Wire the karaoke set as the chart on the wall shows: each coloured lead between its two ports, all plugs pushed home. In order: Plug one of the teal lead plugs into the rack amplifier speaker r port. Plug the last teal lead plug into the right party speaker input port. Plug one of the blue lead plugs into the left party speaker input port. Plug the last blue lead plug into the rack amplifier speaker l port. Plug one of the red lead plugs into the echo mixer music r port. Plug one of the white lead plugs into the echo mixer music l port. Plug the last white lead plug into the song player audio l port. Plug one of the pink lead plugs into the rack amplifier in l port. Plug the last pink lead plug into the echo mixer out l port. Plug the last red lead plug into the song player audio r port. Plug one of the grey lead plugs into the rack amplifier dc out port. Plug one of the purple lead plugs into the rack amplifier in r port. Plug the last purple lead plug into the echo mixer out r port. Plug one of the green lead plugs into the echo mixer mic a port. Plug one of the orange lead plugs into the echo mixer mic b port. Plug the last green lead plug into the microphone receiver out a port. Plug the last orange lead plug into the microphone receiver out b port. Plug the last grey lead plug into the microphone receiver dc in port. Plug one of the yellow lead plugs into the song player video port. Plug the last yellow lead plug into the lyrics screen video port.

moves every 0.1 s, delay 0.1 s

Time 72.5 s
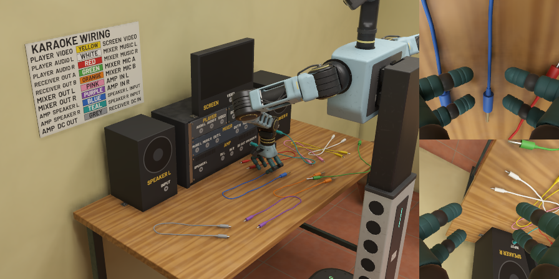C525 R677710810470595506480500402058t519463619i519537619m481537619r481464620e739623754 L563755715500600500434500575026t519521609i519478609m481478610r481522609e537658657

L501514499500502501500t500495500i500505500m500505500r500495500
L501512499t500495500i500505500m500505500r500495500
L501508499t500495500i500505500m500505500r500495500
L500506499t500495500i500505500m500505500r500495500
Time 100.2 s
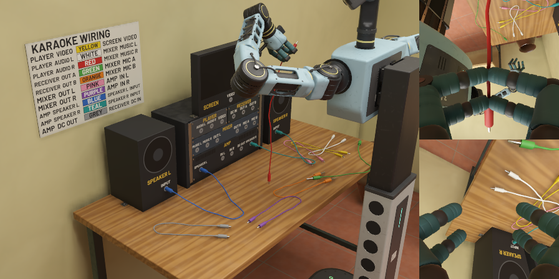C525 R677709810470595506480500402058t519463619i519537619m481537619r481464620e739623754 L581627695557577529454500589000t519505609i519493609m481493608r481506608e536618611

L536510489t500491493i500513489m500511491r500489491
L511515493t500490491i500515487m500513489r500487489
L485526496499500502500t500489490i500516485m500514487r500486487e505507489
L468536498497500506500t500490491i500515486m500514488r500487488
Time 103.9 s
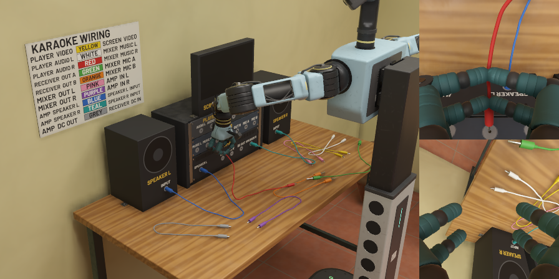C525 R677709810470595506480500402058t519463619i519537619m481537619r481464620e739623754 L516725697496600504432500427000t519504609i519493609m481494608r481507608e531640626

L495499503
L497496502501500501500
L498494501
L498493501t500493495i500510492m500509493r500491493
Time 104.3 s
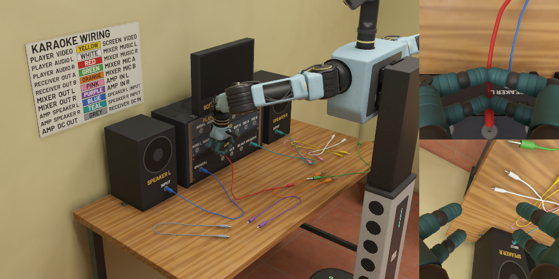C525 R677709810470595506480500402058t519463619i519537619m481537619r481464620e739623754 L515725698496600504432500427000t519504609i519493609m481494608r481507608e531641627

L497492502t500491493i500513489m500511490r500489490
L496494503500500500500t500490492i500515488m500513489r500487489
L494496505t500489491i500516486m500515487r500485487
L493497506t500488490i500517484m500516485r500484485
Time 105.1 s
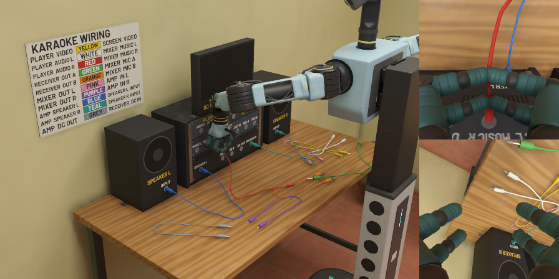C525 R677709809470595507480500402058t519463619i519537619m481537619r481464620e739623754 L513723699496600504431500427000t519504609i519493609m481493609r481506608e530640629

L489499510
hold
L493501506
L495501503
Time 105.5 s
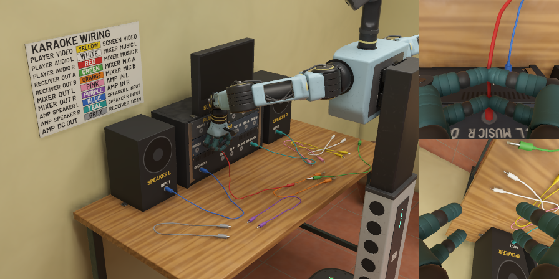C525 R677709809470595507480500402058t519463619i519537619m481537619r481464620e739623754 L512722700496600504432500427000t519504609i519493609m481493609r481507609e530641630

L497501502
L499501501
L500501500
hold
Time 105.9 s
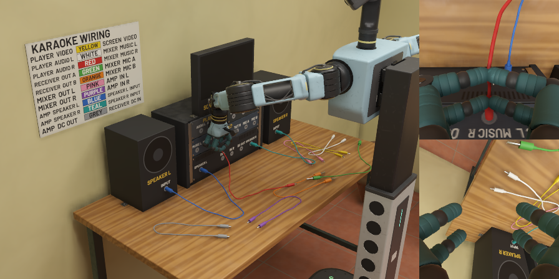C525 R677709809470595507480500402058t519463619i519537619m481537619r481464620e739623754 L512722700495600504432500427000t519504609i519493609m481493609r481507609e530640629

L500500500
hold
L500500500
Lr500483483
hold
Rt500502499i500498499m500498499r500501499
R499503501t500512490i500488490m500488490r500511490 Lt500492493i500515488m500514487r500486488
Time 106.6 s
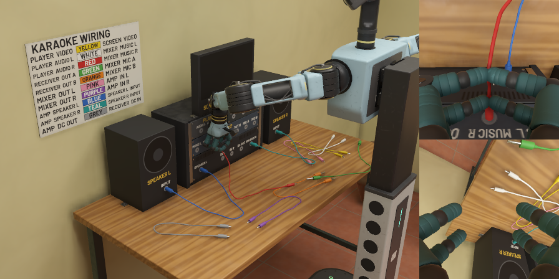C525 R677709810470595506480500402057t519463619i519537619m481537619r481464619e738623754 L512722700495600504432500427000t519504609i519493609m481493609r481507609e530640628

R497508503r500511490 Lt500507504i500498502m500498501r500502502
R494518506500504499500t500508494i500492494m500492495r500508494 L499501500t500522509i500477509m500477509r500523509
R490529510500510498500t500503499i500494498m500494498r500506498 Lt500527510i500470510m500470510r500530510
R486538513499524496500t500501499i500498498m500498498r500502498 L502496497t500526506m500469508r500531508
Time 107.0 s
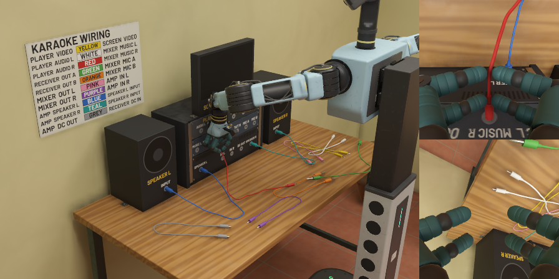C525 R676713811471595507478500403035t519475610i519526611m481526611r481474611e738624757 L512723700495600504432500427015t519516615i519485614m481485614r481516614e530640629

R483544513497540494500t500504498i500494497m500494497r500506497 L507488493t500515502m500484503r500516503
R479547509496554493500t500508495i500489494m500489494r500511494 L513478480501502501500m500494500
R475548505494562492500t500499500i500501500m500501500r500499500 L520469464502505502500r500501500
R470545494493565493500t500497501i500504501r500496501 L521470444504510503500r500499500
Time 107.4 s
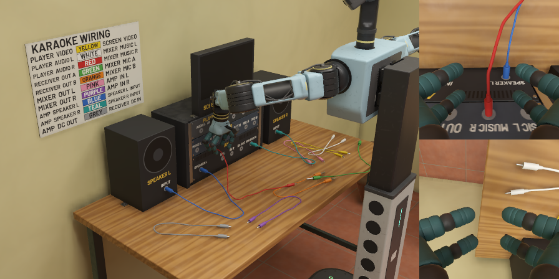C525 R669730816484598513431499428021t519480607i519518607m481518607r481482607e727630773 L515717696494600505430500428056t519536619i519464619m481463619r481537619e531638621

R466539482492566494500 L519477427505515504500
R464531468491566495500 L514486416506518505500
R463524458490565497500 L511493411507520505500
R467523457491561499500 L505496410508520505500e576488425
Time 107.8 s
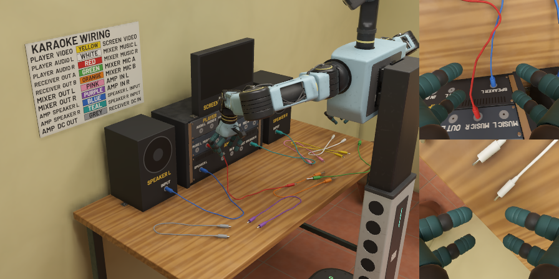C525 R659741810498600510401499485032t519476609i519524609m481524609r481476609e717636782 L520711674491599512420500440057t519536619i519463619m481463619r481537619e540635600

R472526462492554501500e468518515 L499496410508520504500e581489437
R481528473494539502500 L493496413508519504500e577491453
R490525485496523502500 L488497418508517503500e565495468
R496517494498510501500 L487498430506513503500
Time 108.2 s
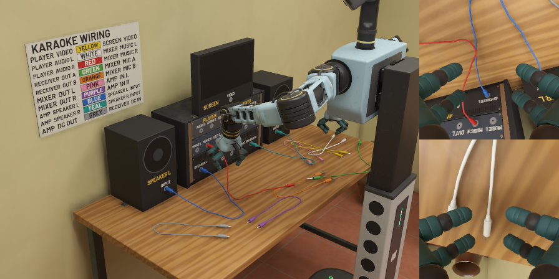C525 R650750798500600501409500541032t519476609i519524609m481524609r481476609e707643787 L519710646490597524409501460057t519536619i519463619m481463619r481536619e566631577

R500509498 L489498447504508502500
L493498467
R501501500 L497499483500502501500
hold
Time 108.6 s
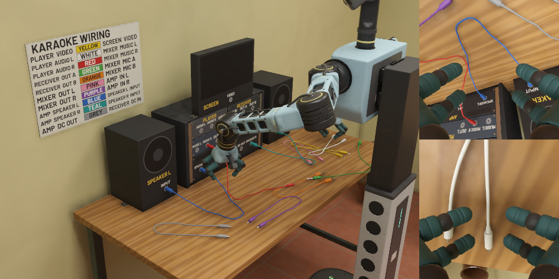C525 R650753797500600500411500546032t519476609i519524609m481524609r481476609e704645788 L515709629491595530405501468057t519536619i519463619m481463619r481536619e579630572

L501499498
hold
hold
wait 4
R502500501496500502500t500505500i500495500m500495500r500505500
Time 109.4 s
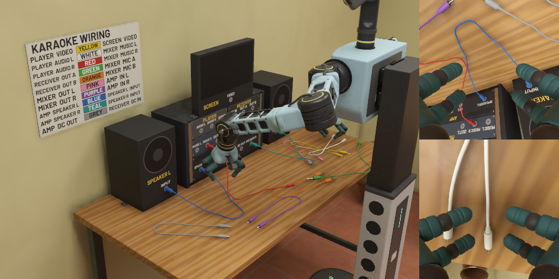C525 R650753797500600500411500546032t519476609i519524609m481524609r481476609e704645788 L515709628490595529405500469057t519536619i519463619m481463619r481536619e579630572

R502501501492500504500
R503501501489500506500t500505500i500495500m500495500r500505500
R502502501489500506500t500505500i500495500m500495500r500505500
R501503501491500505500t500502499i500498499m500497499r500503499
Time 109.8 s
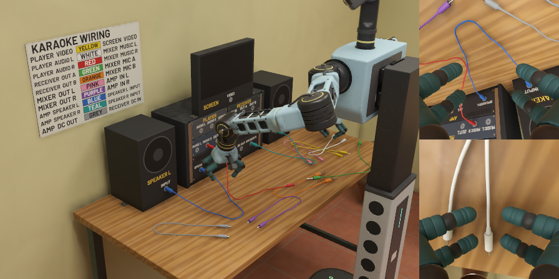C525 R650753797497600493411500546023t519480609i519520609m481520609r481480609e704644788 L515709628490595529405500469057t519536619i519463619m481463619r481536619e579630572

R501505501t500505497i500492496m500492496r500508496
R501507500497500502500t500502499i500497499m500497499r500503499
R501508500t500505498i500493496m500493496r500507496
R501509499t500499502i500501502m500502502r500499502
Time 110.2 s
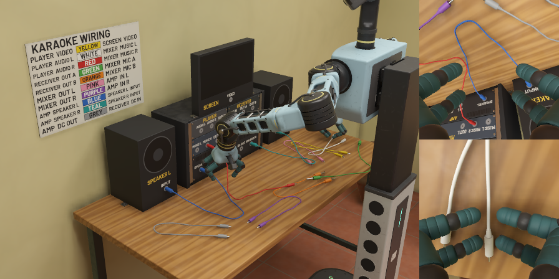C525 R650755798493599485411500546013t519485607i519514607m481514607r481486607e704645788 L515709628490595529405500469057t519536619i519463619m481463619r481536619e579630572

R501510500i500502502r500498502
R501509500
R500508500
hold
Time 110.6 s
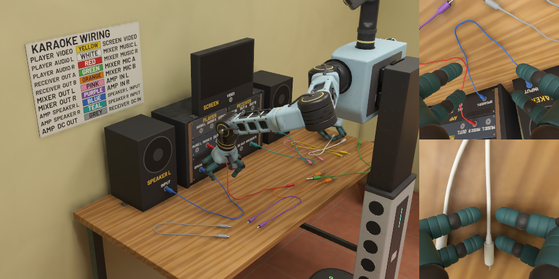C525 R650758797492599485411500545014t519484609i519515609m481515608r481485608e702647788 L515709628490595529405500469057t519536619i519463619m481463619r481536619e579630572

hold
hold
Rm500502503r500498503
hold
L501499501
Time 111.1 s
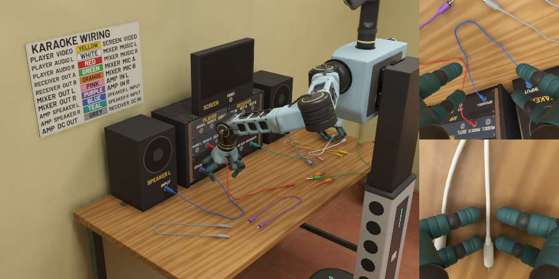C525 R650758798492599486411500546015t519484609i519515609m481514607r481485607e702647788 L515709628490595530405500469057t519536619i519463619m481463619r481536619e579630572

Rm500503504r500498504
hold
R501505499t500505499i500495500m500497502r500503502
R501508499498500501500t500505500
R501509499t500505500m500496501r500504501
Rt500505500i500495500m500497502r500503502
Rt500505500i500495500m500498503r500502503
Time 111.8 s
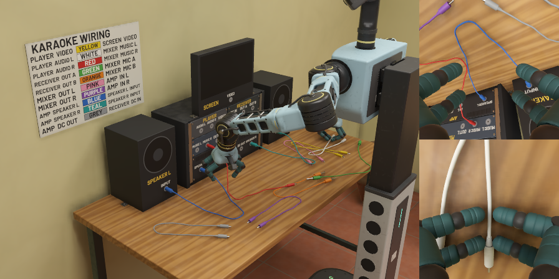C525 R650759798492599486411499546005t519489609i519511609m481510606r481489606e702647788 L515709628490595530405500469057t519536619i519463619m481463619r481536619e579630572

Rt500505500i500495500m500503503r500497503
Rt500505500i500495500
Rt500505500i500495500
Ri500496499
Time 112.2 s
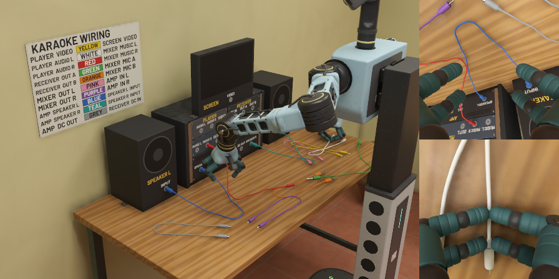C525 R650759797492599486411499546000t519493610i519508610m481510605r481490605e702648788 L515709628490595530405500469057t519536619i519463619m481463619r481536619e579630572

Rt500506495i500491493m500496500r500504500
R502504499498500500500t500510490i500484486m500489495r500510495
R502499499t500514486i500480480m500485490r500515490
R501494499t500513487
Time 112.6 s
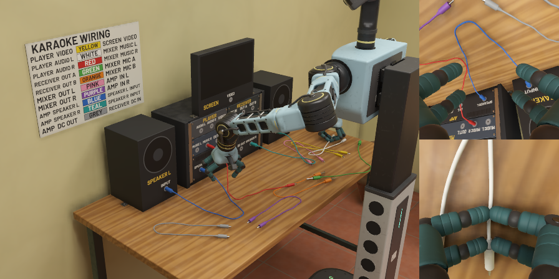C525 R650759797492599485411499546000t519495610i519507610m481509604r481491604e702648788 L515709628490595530405500469057t519536619i519463619m481463619r481536619e579630572

R501488498
R500488497t500512489i500482483m500489492r500511492
Rm500488491r500512491
R500495498t500513488i500481482m500487490r500512490
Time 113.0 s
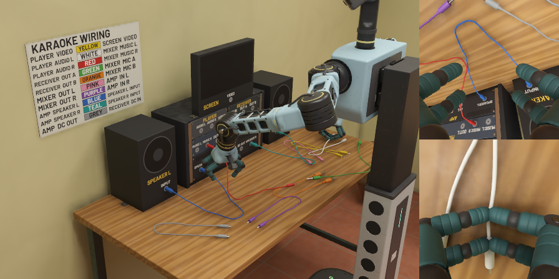C525 R650757797492598484411500546000t519495609i519506609m481507605r481493605e703646788 L515709628490595529405500469057t519536619i519463619m481463619r481536619e579630572

hold
Rm500487489r500513489
hold
R500497499500499500500
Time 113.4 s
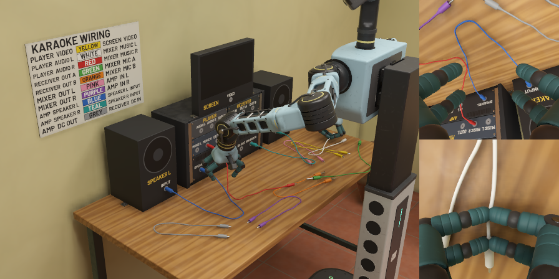C525 R650755797492598484411500546000t519495609i519506609m481506606r481493606e704646788 L515709628490595529405500469057t519536619i519463619m481463619r481536619e579630572

R498482496501497500500
R496464491501492500500
R495452485501478500500
R495448480500462500500
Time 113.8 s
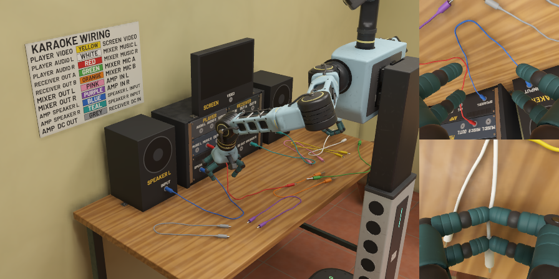C525 R649748795493598484409500541000t519495609i519506609m481506606r481493606e706644787 L515709628490595529405500469057t519536619i519463619m481463619r481536619e579630572

R494450475500449500500
R493452472500443499500
R491455470500441499500
R488458469500440499500
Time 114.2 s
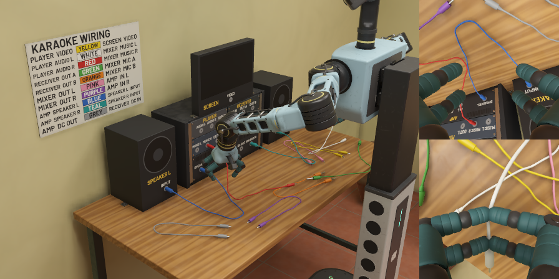C525 R647732787502599484401499487000t519495609i519506609m481506606r481493606e710639786 L515709628490595529405500469057t519536619i519463619m481463619r481536619e579630572

R486461467499440499500
R484464467499440499500e480500510
R482466467499440499500e473500512
R480467468500439499500e470498514
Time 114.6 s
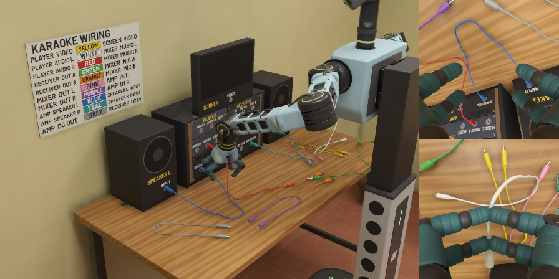C525 R642719777512599488431500428000t519495609i519506609m481506606r481493606e708638787 L515709628490595529405500469057t519536619i519463619m481463619r481536619e579630572

R478467468500440499500
R477466469500440500500
R477465470499440499500
R476462472499440500500
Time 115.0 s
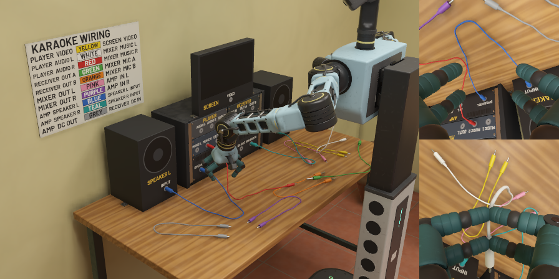C525 R633707766517599501502500400000t519495609i519506609m481506606r481493606e694637793 L515709628491595529405500469057t519536619i519463619m481463619r481536619e580630572

R477458475500441499500
R477455479500441500500
R479451483498441501500e472480504
R482449486496443503500e485477501
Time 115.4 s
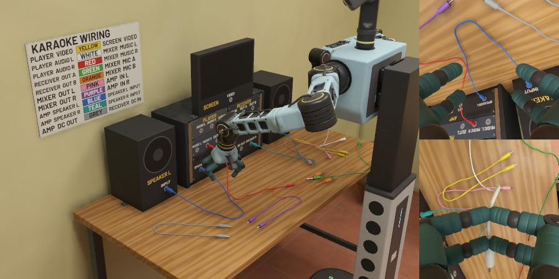C525 R625692759513599511564500423000t519495609i519506609m481506606r481493606e681634795 L515709628491595529405500469057t519536619i519463619m481463619r481536619e580630572

R486447489490453507500
R490447491484466510500
R494446494478480512500
R497446497476490512500
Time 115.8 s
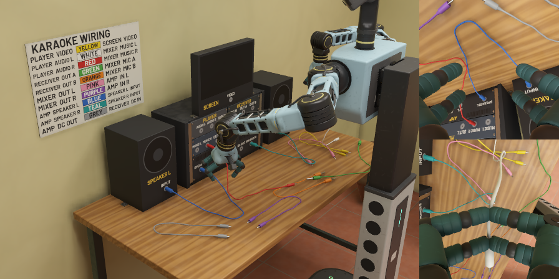C525 R620677755502600503590499457000t519495609i519506609m481506606r481493606e683628795 L515709628491595529405500469057t519536619i519463619m481463619r481536619e580630572

R499445498474497511500
R500445498474500511500
R500444497474501510500m500487488
R500444497474501510500e521496494
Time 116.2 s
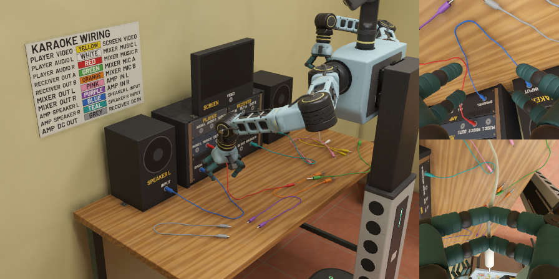C525 R619659754490596476593500463000t519495609i519506609m481506606r481493606e693626793 L515709628491595529405500469057t519536619i519463619m481463619r481536619e580630572

R500444497473501510500e517495494
R499444497474501510500
R500445498478501509500
R500447499483501507500
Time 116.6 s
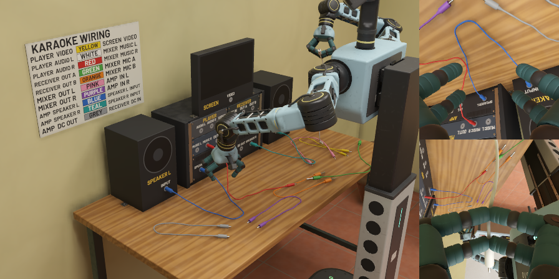C525 R619638752479583448593500463000t519495609i519506609m481506606r481493606e699624791 L515709628490595529405500469057t519536619i519463619m481463619r481536619e580630572

R501457499
R501469499
R501482499
R501492500498500500500
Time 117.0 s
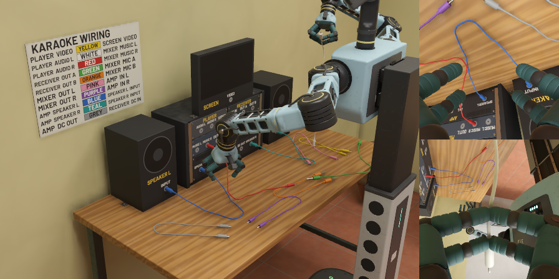C525 R618627751476577441593500462000t519495609i519506609m481506606r481493606e697623791 L515709628490595529405500469057t519536619i519463619m481463619r481536619e580630572

R501497500
hold
hold
hold
